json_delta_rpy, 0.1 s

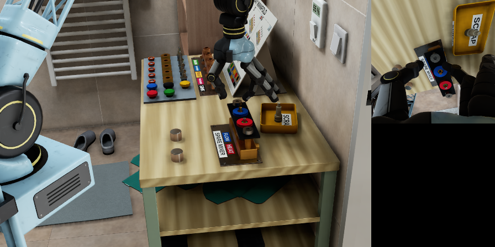R 736 -130 125, 1 0 -100, 30 -95 0, 45, tips 0 -35 176, 30 117 164, 0 33 178, -30 120 160. Camera -374 -780 724, 70 53 -47, 58 -82 -6

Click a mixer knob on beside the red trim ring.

{"arm": {"position": {"x": -26.2, "y": 7.3, "z": 0.5}, "rotation": {"roll": 0.0, "pitch": 0.1, "yaw": -4.6}, "index": {"index_x": 0.0, "index_y": 2.1, "index_z": -1.9}}}
